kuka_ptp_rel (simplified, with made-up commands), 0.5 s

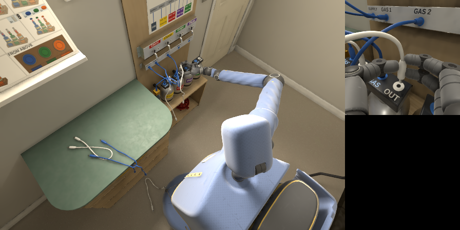R joints 33 75 -63 84 17 28 163, 859 -606 824, 83 54 -13, 55 -84 3, 8, tips 0 -17 158, 15 12 160, -15 15 160. Torso joints 641. Base. Camera 152 232 1950, 32 -36 -88, -69 -72 5

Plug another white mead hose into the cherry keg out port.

PTP_REL {A1 1.55, A2 -0.41, A3 -2.86, A4 -0.49, A5 1.49, A6 -0.16, A7 0.35}
GRIP(0.0)
SET_torso({t1 -1.1})
